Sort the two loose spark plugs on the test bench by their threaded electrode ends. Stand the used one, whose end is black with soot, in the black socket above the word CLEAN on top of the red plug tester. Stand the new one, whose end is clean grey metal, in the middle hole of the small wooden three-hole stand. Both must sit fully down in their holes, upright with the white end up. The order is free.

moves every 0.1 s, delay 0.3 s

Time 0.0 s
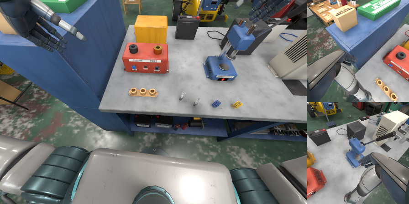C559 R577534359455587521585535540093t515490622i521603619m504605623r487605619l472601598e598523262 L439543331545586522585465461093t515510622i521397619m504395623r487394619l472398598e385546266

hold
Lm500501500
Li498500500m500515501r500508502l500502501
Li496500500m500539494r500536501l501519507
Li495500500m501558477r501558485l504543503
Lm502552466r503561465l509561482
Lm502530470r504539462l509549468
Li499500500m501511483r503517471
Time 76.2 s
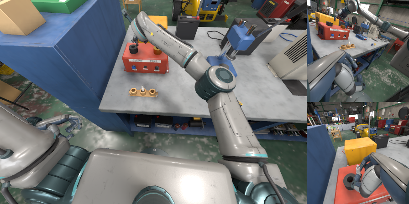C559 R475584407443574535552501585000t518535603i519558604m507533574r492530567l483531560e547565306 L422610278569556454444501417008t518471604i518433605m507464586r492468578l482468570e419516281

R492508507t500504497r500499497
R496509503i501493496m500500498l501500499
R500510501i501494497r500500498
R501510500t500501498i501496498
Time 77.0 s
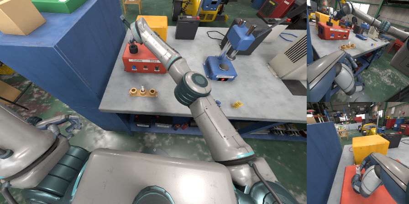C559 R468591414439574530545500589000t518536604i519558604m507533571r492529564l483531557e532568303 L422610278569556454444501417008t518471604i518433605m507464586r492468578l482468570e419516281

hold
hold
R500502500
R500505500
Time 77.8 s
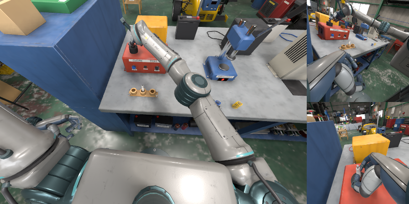C559 R467593414439574530545500590000t518535604i519558604m506533574r492529567l483531560e532569303 L422610278569556454444501417008t518471604i518433605m507464586r492468578l482468570e419516281

R500505500
R501506500
R501506500
R500506501
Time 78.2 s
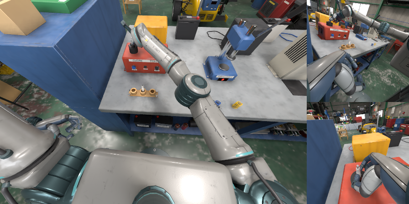C559 R467596414439573530545500590000t518535604i519558604m506533574r492529567l483531560e532570303 L422610278569556454444501417008t518471604i518433605m507464586r492468578l482468570e419516281

R500500500
Rt499502499i501497499
Rm500500499r500500498l501500500
hold
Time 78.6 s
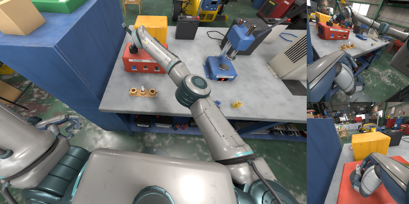C559 R467598414439573530544500590000t519535603i519558604m506533574r492529567l483531560e533571303 L422610279569556454444501417008t518471604i518433605m507464586r492468578l482468570e419516281

Ri500496498
hold
hold
Rt500500499i501499499r500500499
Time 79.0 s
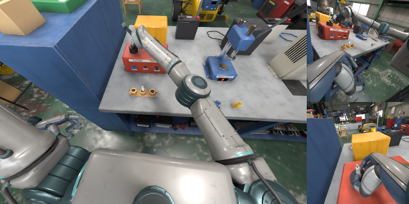C559 R468597414439574530545500590000t518536604i519559604m506533574r492529567l483531560e533571303 L422610278569556454444501417008t518471604i518433605m507464586r492468578l482468570e419516281

Rt500499500i500501500r500500501l500500501
Rt500497501i500503501r499500500l500500501
Rt500495501i500505501r499500500l500501500
Rt499492500i499508501m500501503r500500503l500500502
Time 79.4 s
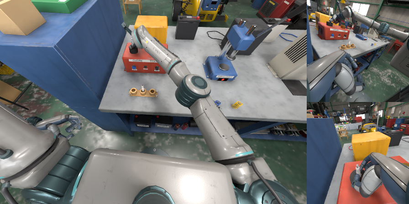C559 R468597414439574530545500590000t518536604i519559604m506533573r492529566l483531559e533571303 L422610278569556454444501417008t518471604i518433605m507464586r492468578l482468570e419516281

Rt500495501i499506501m500502509r500500505l500500503
Rt500498499i499503500m500502510r500500506l501500506
R501499500m500503508r500502507l500502507
R506493497t500501499m500501504r500502506l500502507
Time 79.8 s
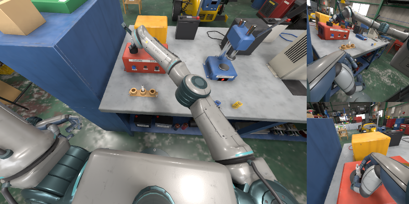C559 R468597414439574530545500590003t518530604i519564605m506533574r492529568l482531560e533571303 L422610278569556454444501417008t518471604i518433605m507464586r492468578l482468570e419516281

R514486493m500501503r500501503l500501505
R522479486r500500502l500500503
R527474480m500501502
R528472472500500500500
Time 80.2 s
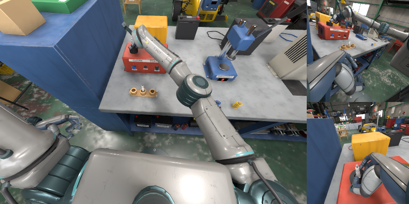C559 R469596413439574530545500590008t518528604i518567605m507535584r492531576l482532567e536571304 L422610278569556454444501417008t518471604i518433605m507464586r492468578l482468570e419516281

R527472465
R526472461
R525473460e545489488
R523475462
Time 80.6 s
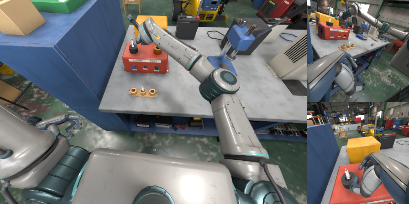C559 R479586405439573531545500589008t518529604i518567605m507536586r492531578l482532570e557567306 L422610278569556454444501417008t518471604i518433605m507464586r492468578l482468570e419516281

R521477466
R518481471
R515484476
R512487481
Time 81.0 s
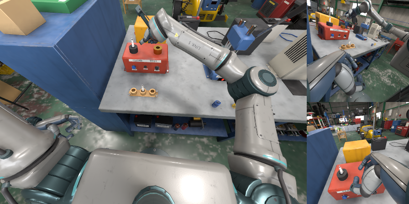C559 R490575388439573531545500589008t518529604i518567605m507536587r492531578l482532570e576561301 L422610278569556454444501417008t518471604i518433605m507464586r492468578l482468570e419516281

R509490486
R505494492
hold
hold
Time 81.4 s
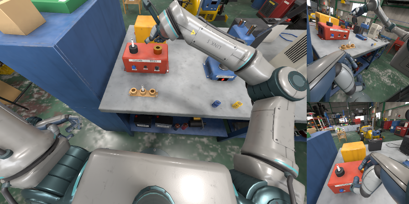C559 R497567378439573531545500589008t518529604i518567605m507536587r492531578l482532570e586557296 L422610278569556454444501417008t518471604i518433605m507464586r492468578l482468570e419516281

hold
hold
hold
hold
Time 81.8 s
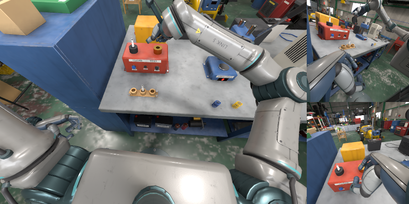C559 R498566375439573530545500589008t518529604i518567605m507536587r492531578l482532570e588557295 L422610278569556454444501417008t518471604i518433605m507464586r492468578l482468570e419516281

hold
hold
hold
hold
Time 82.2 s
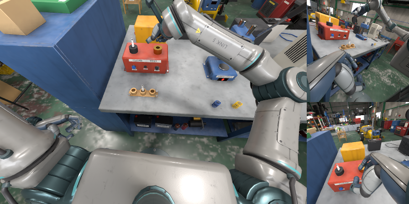C559 R498566375439573530545500589008t518529604i518567605m507536587r492531578l482532570e588557295 L422610278569556454444501417008t518471604i518433605m507464586r492468578l482468570e419516281

hold
hold
hold
hold
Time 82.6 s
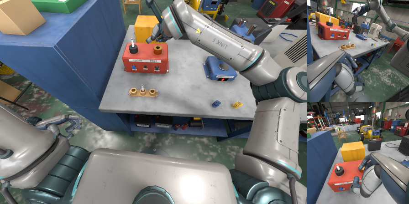C559 R498566375439573530545500589008t518529604i518567605m507536587r492531578l482532570e588557295 L422610278569556454444501417008t518471604i518433605m507464586r492468578l482468570e419516281

done
